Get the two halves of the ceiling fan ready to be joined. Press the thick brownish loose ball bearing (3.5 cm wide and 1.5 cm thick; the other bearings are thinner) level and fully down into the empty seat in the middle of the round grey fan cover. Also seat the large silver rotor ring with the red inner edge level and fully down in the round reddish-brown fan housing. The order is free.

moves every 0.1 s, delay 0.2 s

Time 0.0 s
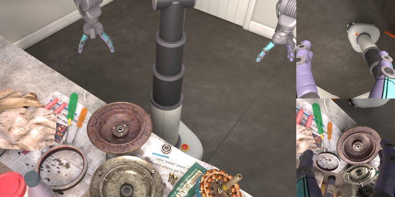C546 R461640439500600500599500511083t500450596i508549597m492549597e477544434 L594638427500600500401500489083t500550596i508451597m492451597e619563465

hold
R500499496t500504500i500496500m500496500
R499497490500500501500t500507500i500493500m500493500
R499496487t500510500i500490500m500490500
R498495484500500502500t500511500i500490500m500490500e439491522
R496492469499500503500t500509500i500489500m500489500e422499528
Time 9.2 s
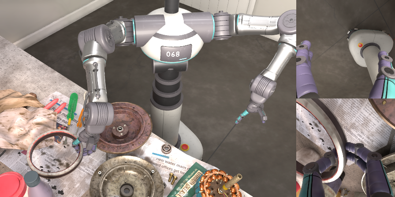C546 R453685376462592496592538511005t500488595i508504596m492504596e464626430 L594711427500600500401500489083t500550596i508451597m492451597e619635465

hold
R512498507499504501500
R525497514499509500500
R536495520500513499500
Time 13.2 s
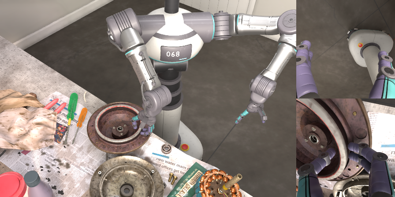C546 R495690399472596510587529461018t500480596i508510594m492509594e484617434 L594711427500600500401500489083t500550596i508451597m492451597e619636465

R500496500t500503501i500499501m500501501
R500487501t500502500i500497500m500496500
R500481501i500495500m500493500
R500480501i500496500
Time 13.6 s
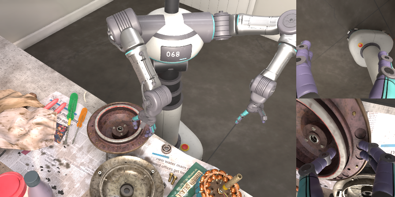C546 R495689399472596510587529461029t500482596i508521597m492523597e484617434 L594711427500600500401500489083t500550596i508451597m492451597e619636465

R500486501m500497500
R500494500
R500498500
hold
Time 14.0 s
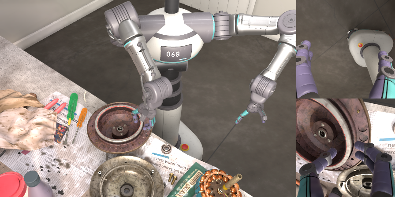C546 R495682400472596510587529461023t500483596i508517597m492517597e483614437 L594711427500600500401500489083t500550596i508451597m492451597e619636465

hold
R509500498493502499500t500496500i500504500m500504500
R519501496485503497500t500493500i500507500m500507500
R528500494477505495500t500490500i500510500m500510500
R534501492472506493500t500490500i500510500m500510500
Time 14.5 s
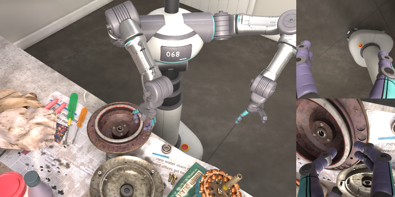C546 R497682399473596506587527459023t500482596i508517597m492517597e484613438 L594711427500600500401500489083t500550596i508451597m492451597e619636465

R533504492473506493500
R528508493478505494500e530501513
R519514495486503497500e520507503
R510520497494501498500e512511495
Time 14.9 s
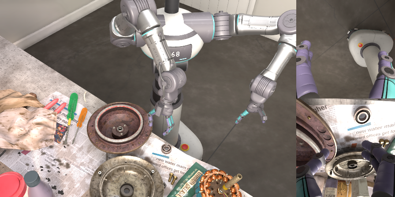C546 R511683395480594471584501446044t500471596i508527597m492527597e496609445 L594711427500600500401500489083t500550596i508451597m492451597e619636465

R506521498e507512491
R504518498e504511491
R502510499e502507494
R500503500e500502498
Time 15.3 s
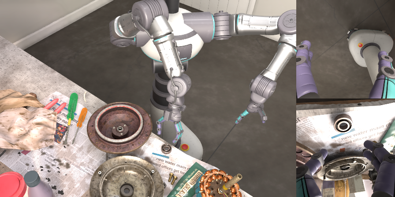C546 R517691393483590460583491445047t500470596i508529597m492529597e502614444 L594711427500600500401500489083t500550596i508451597m492451597e619635465

Re499500500
hold
R499501500
R499508498e500505495
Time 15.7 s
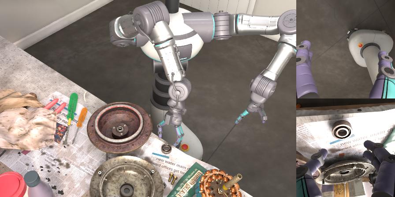C546 R517694393483590460583491445048t500470596i508529597m492529597e503615443 L594711427500600500401500489083t500550596i508451597m492451597e619635465

R499516497e501511491
R498517497e501511491
R497514498e501509493
R498513498e500509493
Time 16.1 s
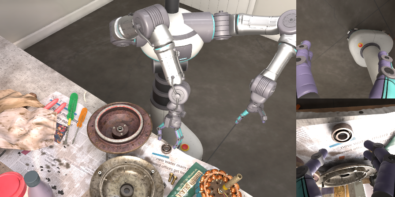C546 R517697392483590460583491445048t500470596i508529597m492529597e503618441 L594711427500600500401500489083t500550596i508451597m492451597e619636465

R499512498e500509494
R499507499e500505497
Re501502499
hold
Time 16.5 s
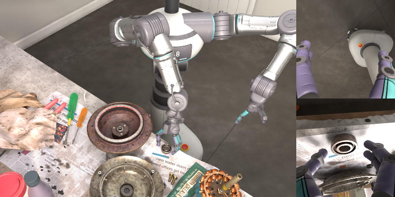C546 R516703391483590460583491445048t500470596i508529597m492529597e503622438 L594711427500600500401500489083t500550596i508451597m492451597e619636465

hold
Rt500502500i500498500m500498500
Rt500505500i500495500m500495500
hold
Rt500505500i500495500m500495500
Rt500505500i500495500m500495500
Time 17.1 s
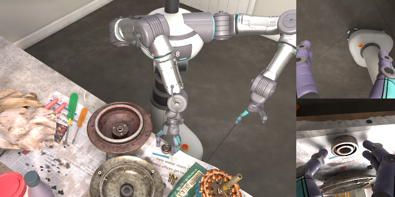C546 R516704391482590460583492445044t500471596i508526597m492526597e503622437 L594711427500600500401500489083t500550596i508451597m492451597e619636465

Rt500505500i500495500m500495500
Rt500505500
Rt500505500m500498500
Rt500503500i500497500m500498500
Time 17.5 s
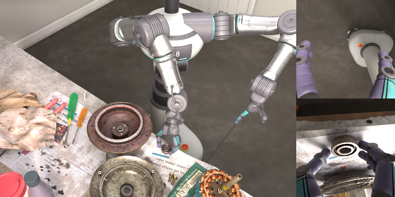C546 R516704391482590460583492445035t500475596i508521597m492521597e503622437 L594711427500600500401500489083t500550596i508451597m492451597e619636465

Rt500509498i500492498m500493498
Rt500515496i500488497m500488497
Rt500516495i500486495m500488496
Rt500507498i500492498m500497499
